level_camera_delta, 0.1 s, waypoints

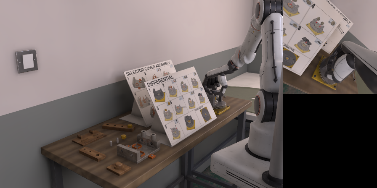R 389 500 1582, -6 100 6, -76 -8 64, 4, tips 25 48 154, 25 85 155, 9 62 105, -14 57 94, -31 56 84. Base. Camera 1457, 0 29 96, 100 2 0

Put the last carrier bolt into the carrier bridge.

R500499499500499500501t500500500i500500502m500500500r500501500l500500500 B500500500
